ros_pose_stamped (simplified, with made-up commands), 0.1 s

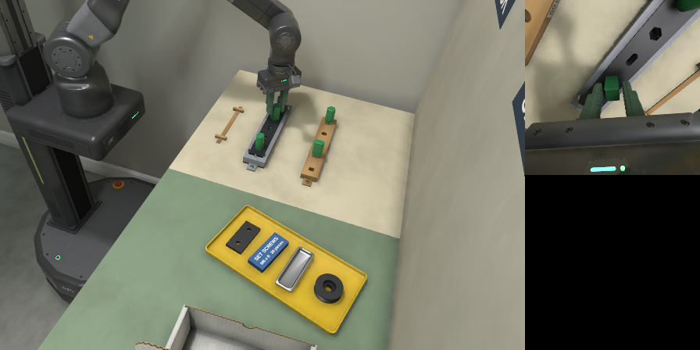R 587 143 65, 0 0 -100, -70 -72 0, 28. Base. Camera 810 -792 773, -17 68 -72, 94 32 8
pose: {position: {x: 0.5869, y: 0.1435, z: 0.0650}, orientation: {x: 0.926, y: -0.377, z: 0.000, w: 0.000}}
gripper: {position: 0.0281}
base: {forward: 0.0000, left: 0.0000, turn_left: 0.000}

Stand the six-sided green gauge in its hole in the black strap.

pose: {position: {x: 0.5934, y: 0.1464, z: 0.0917}, orientation: {x: 0.932, y: -0.363, z: 0.000, w: 0.001}}
base: {forward: 0.0000, left: -0.0002, turn_left: 0.000}
